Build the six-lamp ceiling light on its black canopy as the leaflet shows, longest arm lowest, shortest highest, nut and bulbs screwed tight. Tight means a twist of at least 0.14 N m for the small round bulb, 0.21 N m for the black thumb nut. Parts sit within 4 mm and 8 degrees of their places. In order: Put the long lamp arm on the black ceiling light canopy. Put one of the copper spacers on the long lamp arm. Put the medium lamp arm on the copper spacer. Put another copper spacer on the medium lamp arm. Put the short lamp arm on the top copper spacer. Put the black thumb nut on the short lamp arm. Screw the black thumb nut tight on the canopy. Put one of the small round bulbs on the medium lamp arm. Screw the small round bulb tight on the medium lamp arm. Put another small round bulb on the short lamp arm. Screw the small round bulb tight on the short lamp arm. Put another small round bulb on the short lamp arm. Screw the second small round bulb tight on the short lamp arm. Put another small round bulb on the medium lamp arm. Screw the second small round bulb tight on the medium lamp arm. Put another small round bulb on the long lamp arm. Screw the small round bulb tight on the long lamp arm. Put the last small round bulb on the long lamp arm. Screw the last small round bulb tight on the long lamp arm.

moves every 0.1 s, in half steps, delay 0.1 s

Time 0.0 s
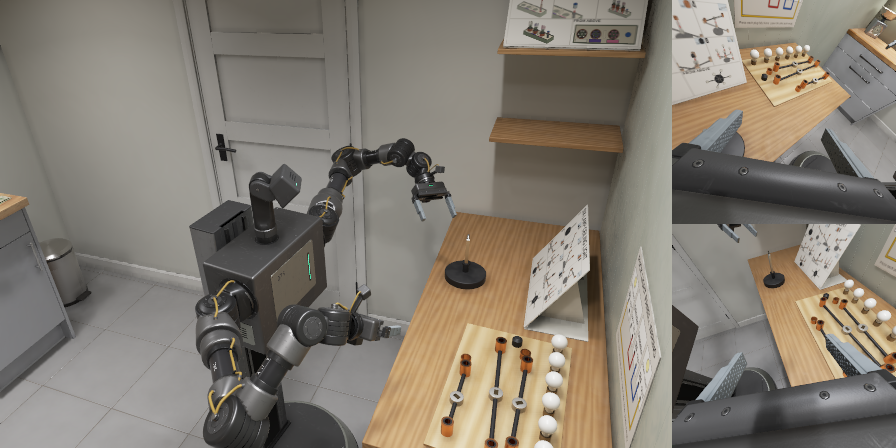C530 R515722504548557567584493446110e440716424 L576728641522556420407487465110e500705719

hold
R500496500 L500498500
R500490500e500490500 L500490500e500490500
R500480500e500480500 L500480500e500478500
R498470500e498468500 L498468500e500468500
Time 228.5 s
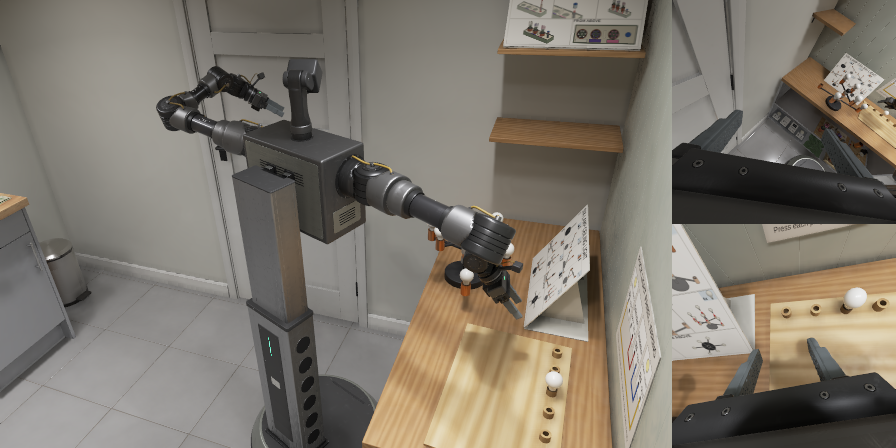C530 R622760556559579484474500403063e581669512 L437671774583556501510487401110e343649720

R508508469502498511500
R515512442503498519500
R522518417501496525500
R529522400498496524500e451502466
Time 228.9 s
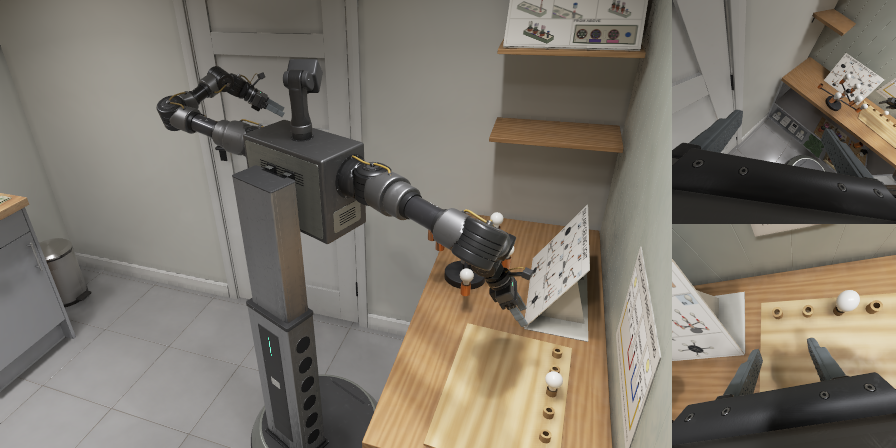C530 R625762547551585485475498403063e574669507 L437671774583556501510487401110e343649720

R532522396498496522500e467500480
R530526394502496531500e489498494
R527526399510494543500e518496512
R521520408515494548500
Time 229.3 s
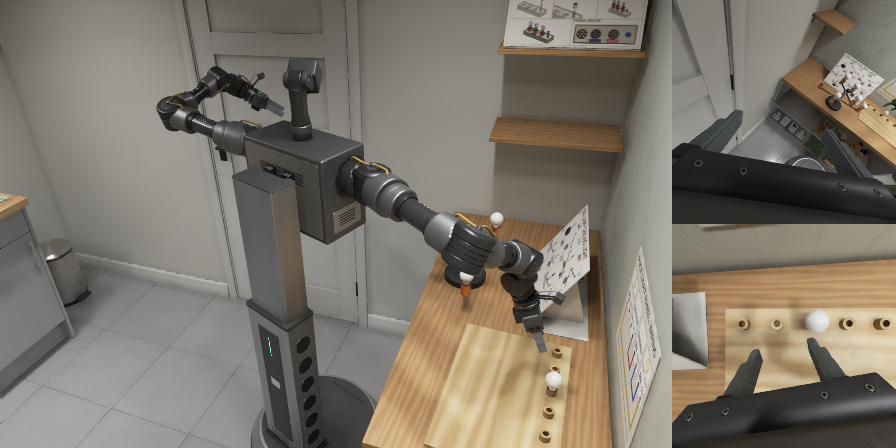C530 R631767525532594487479494402063e567668502 L437671774583556501510487401110e343649720

R516516424518496546500
R514518437515498539500e582494562
R509526465508498524500e567498555
R503530486
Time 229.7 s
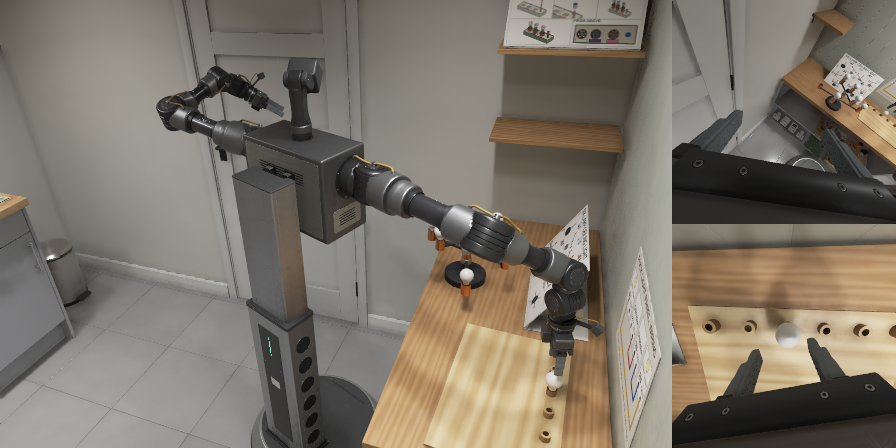C530 R635772510502600499483500401063e580667511 L438671774583556501510487401110e343649720

R499520496500500502500
R498508498
R498502498
hold
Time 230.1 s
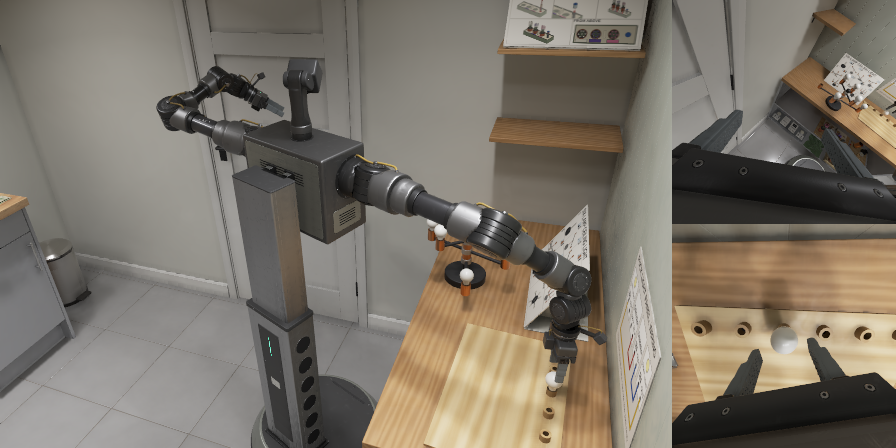C530 R635775509500600500484500401063e585668516 L437671774583556501510487401110e343649720

hold
hold
hold
hold
R500506500
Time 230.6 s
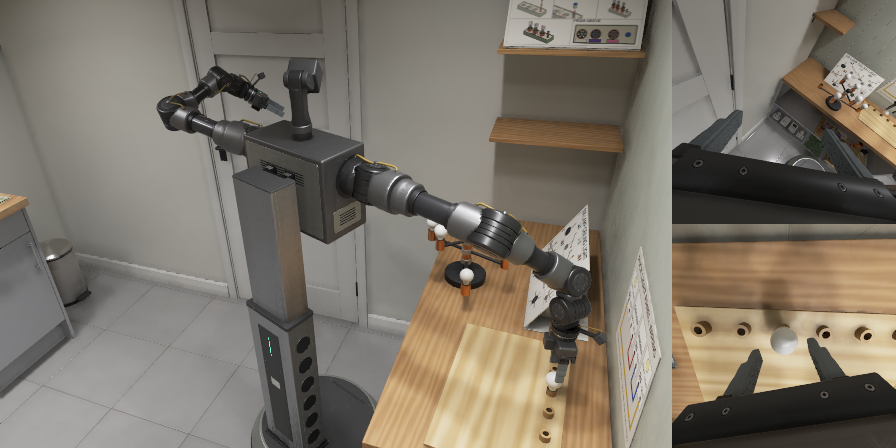C530 R635775509500600500484500401063e585668516 L438671774583556501510487401110e343649720

R500516500
R500532500502500498500
R500544502
R498546502
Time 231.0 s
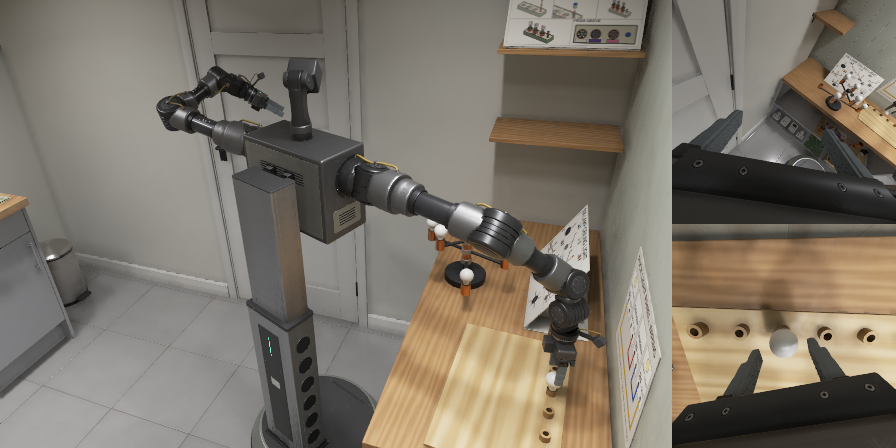C530 R635779509500600500484500401063e586669518 L437671774583556501510487401110e343649720

R500544502
R500528500
R500514500
hold
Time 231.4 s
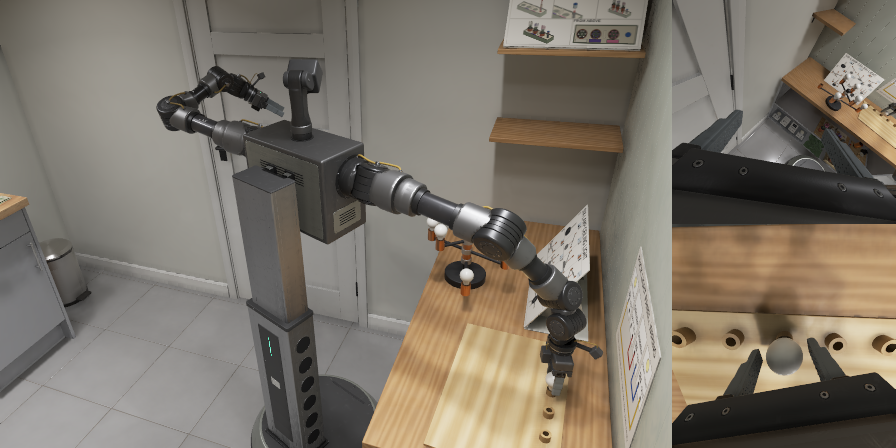C530 R635788509500600501484501401063e590673522 L438671774583556501510487401110e343649720

hold
R500500500
R500500500500500500475
hold
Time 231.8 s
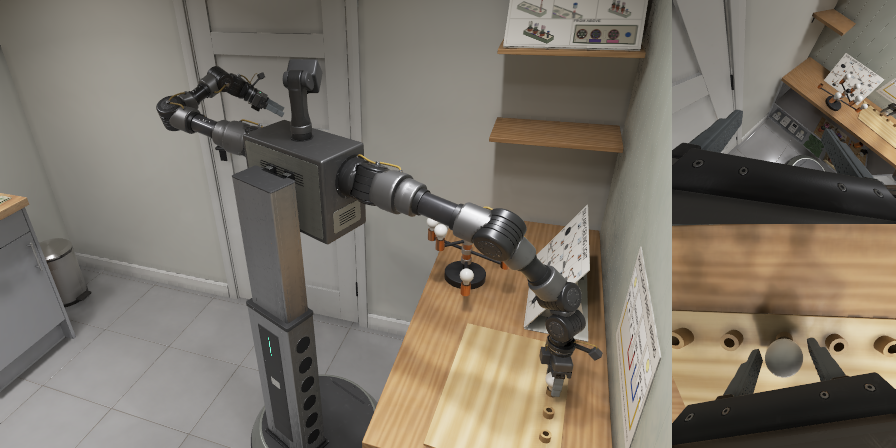C530 R635788509501600501484501401063e590673522 L437671774583556501510487401110e343649720

R500500500
hold
hold
hold
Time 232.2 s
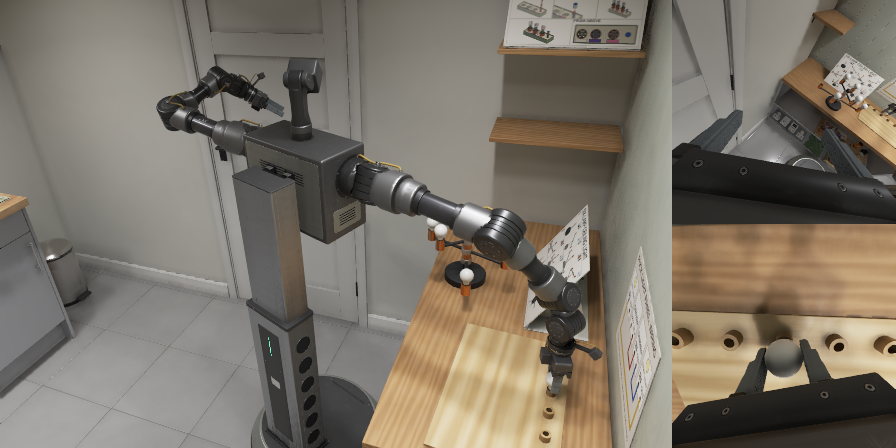C530 R635788509500600501484501401043e590673523 L437671774583556501510487401110e343649720

hold
R500500500500500500494
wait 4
R500486500
R501468504
R503444519498492500500
R505428540496482497500
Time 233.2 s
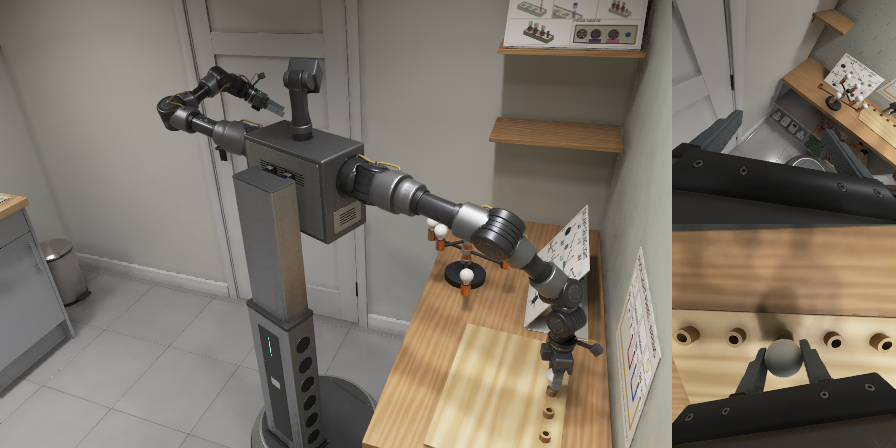C530 R635784510501600500484500401043e589671521 L438671774583556501510487401110e343649720

R509430571492468488500
R514438596486456479500e471474472 Le500500500
R520442608479452470500
R524442612477450461500
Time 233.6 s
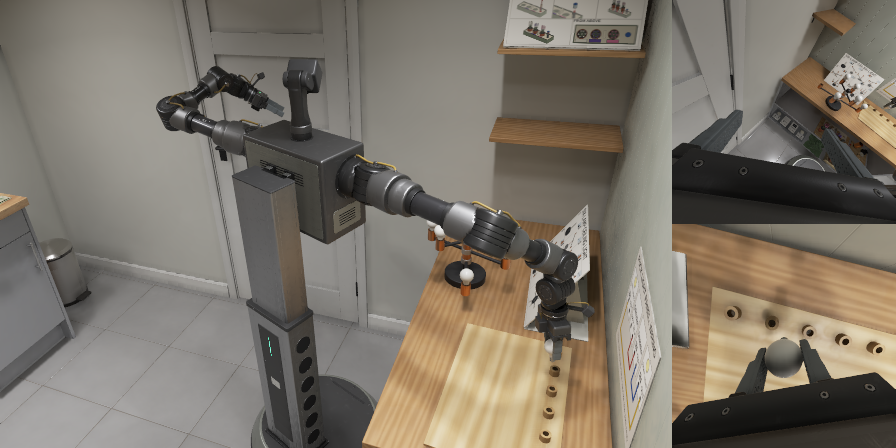C530 R637770526513599494509493401043e582666513 L437671774583556501510487401110e343649720

R524444612476452457500
R521444614476452457500
R521444616479454461500
R518444617482454468500
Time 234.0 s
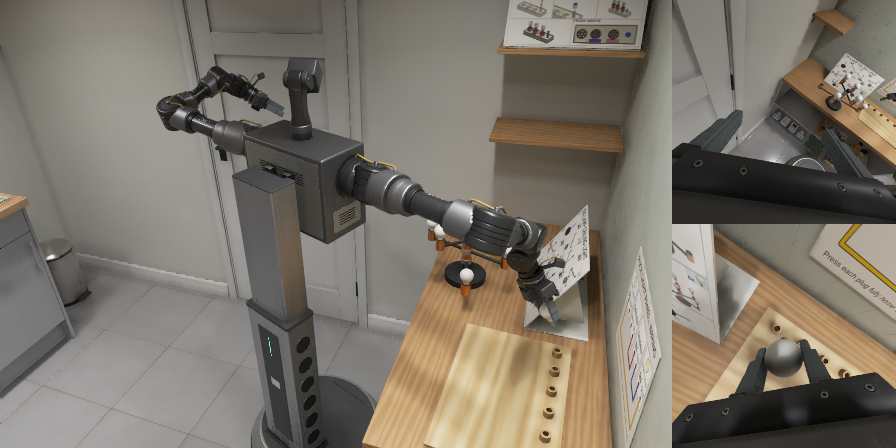C530 R642758549545588487537468413043e581664512 L437671774583556501510487401110e343649720

R514446621484454479500
R510450620488458490500
R508450622489458496500
R504450621490458500500
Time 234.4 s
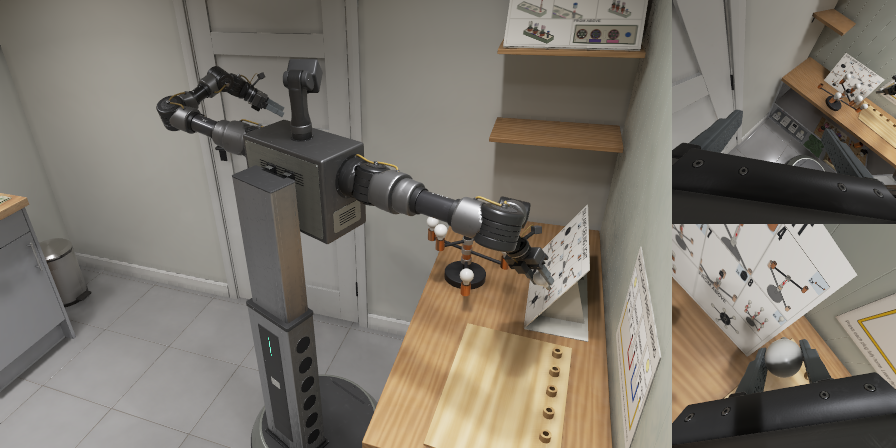C530 R644746575560580496557454432043e588666520 L438671774583556501510487401110e343649720

R500452620490458500500
R494452619488458500500
R488450618488458500500e549490576
R484450619488458498500e543476583
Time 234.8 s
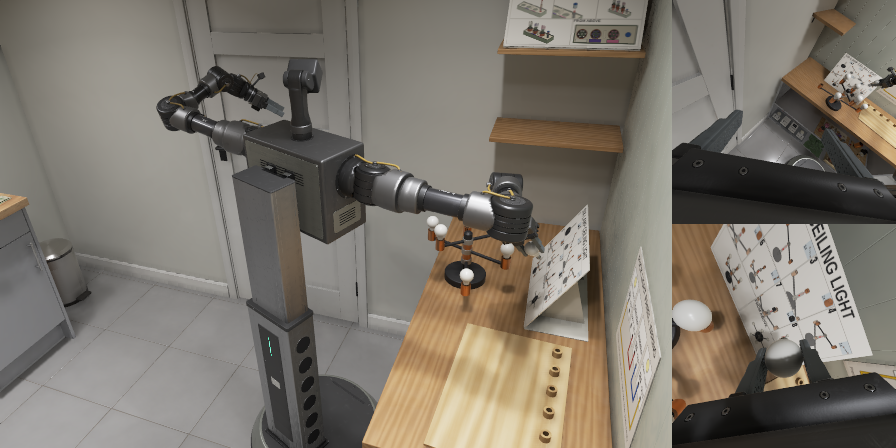C530 R643736600559580508575449457043e598668533 L438671774583556501510487401110e343649720

R475448620488458498500e542462587
R468450616488458498500e533448586
R465448611489458496500e525432582
R463448611489456496500e517420585
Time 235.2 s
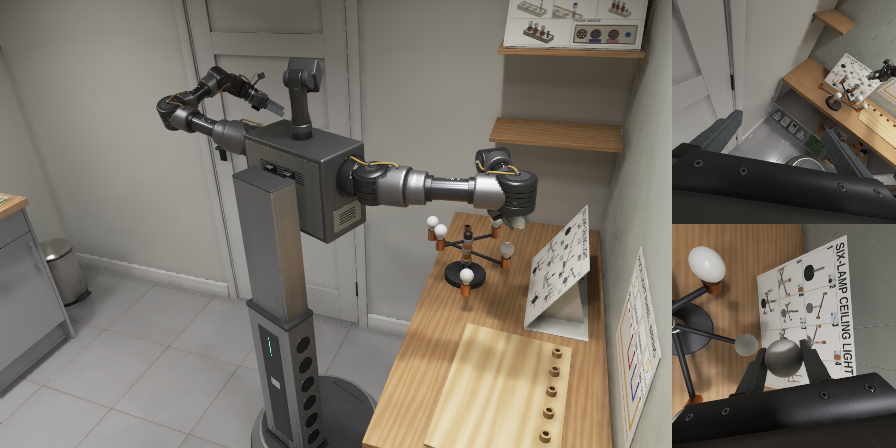C530 R638725625557580519582445487043e607660551 L438671774583556501510487401110e343649720

R461448611488456500500e508408589
R464450605487460502500e501418580
R477468567492474500500
hold
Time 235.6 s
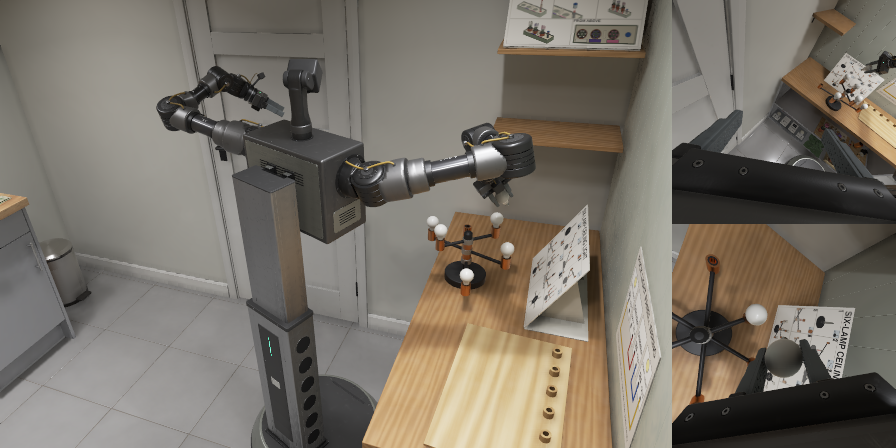C530 R630714647550582528581444516043e609642570 L437671774583556501510487401110e343649720

hold
hold
hold
hold
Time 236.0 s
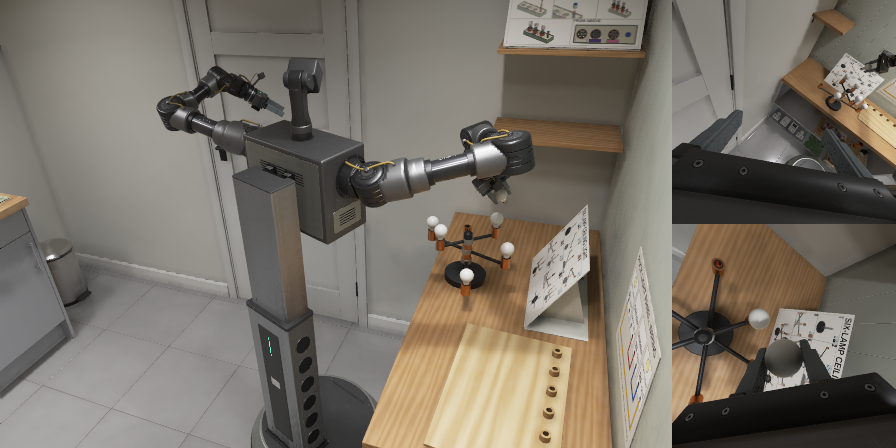C530 R630714647550582529581444518043e609641572 L438671773583556501510487401110e343649720

R497498504
R499498504
hold
hold
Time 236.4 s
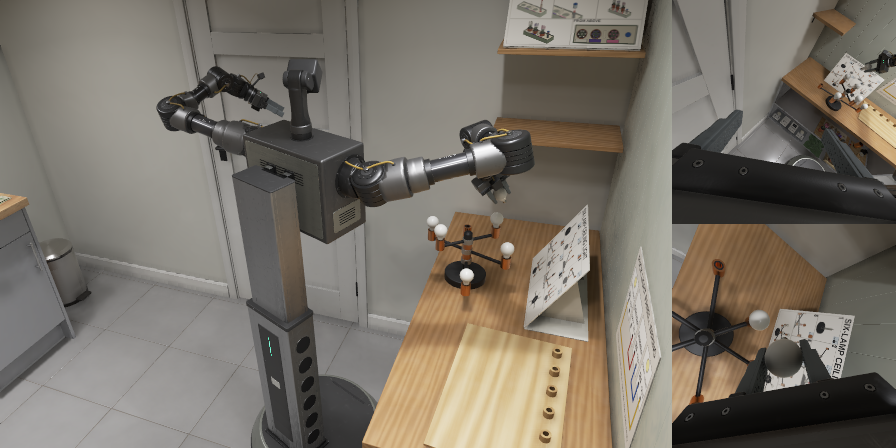C530 R630714648550582528581444518043e609641572 L437671774583556501510487401110e343649720

hold
hold
R484480544488480510500
R467460587476462522500
